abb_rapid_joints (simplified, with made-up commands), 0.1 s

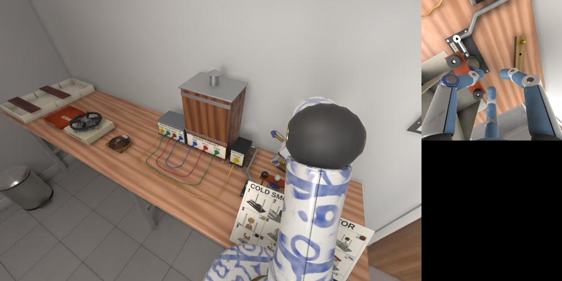R joints -10 23 -30 108 17 42 51, 522 -124 1023, 19 -6 -98, 17 -98 9, 34, tips 0 -24 147, 22 12 147, -22 12 147. Torso joints 579. Base. Camera 22 156 1609, 73 4 -69, 6 -100 0
MoveAbsJ [-9.7,23.1,-30.1,107.8,17.4,41.6,50.5], v10, fine, tool0;
g_MoveTo 33.6;
Set_thumb [0.0,-24.5,146.7];
Set_index [21.9,12.2,147.0];
Set_middle [-21.8,12.1,146.6];
Set_torso [579.1];
Set_base [0.0,0.0,0.0];

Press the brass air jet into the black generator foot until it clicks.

MoveAbsJ [-4.4,26.2,-25.5,108.0,21.7,29.9,40.6], v300, fine, tool0;
g_MoveTo 33.7;
Set_thumb [0.0,-25.3,146.1];
Set_index [22.0,12.2,147.0];
Set_middle [-21.9,12.1,146.6];
